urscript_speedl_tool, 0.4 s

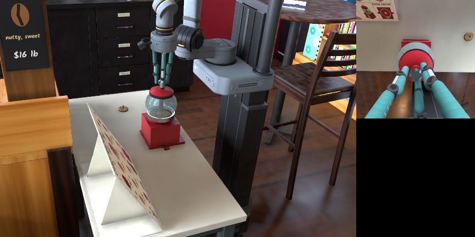R -26 647 1398, 0 100 0, -90 0 43, 34. Camera 920, 3 50 86, 100 -6 0

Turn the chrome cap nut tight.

speedl(in_tool([0.000, -0.001, 0.000, 0.00, 0.00, -2.07]), a=5)
rq_move(175)
